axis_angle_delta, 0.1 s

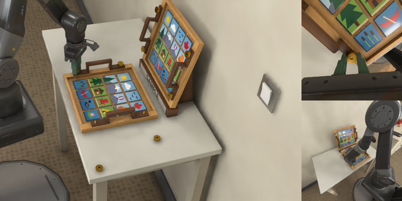R 387 65 869, 0 0 -100, -76 -65 0, 23. Base. Camera -175 -1270 2019, 43 60 -67, 85 -52 8

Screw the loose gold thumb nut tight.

position: 0.0 0.0 0.0; rotation: 0.00 0.00 -1.00 27.0; gripper: 1.3
base: 0.0 0.0 0.0
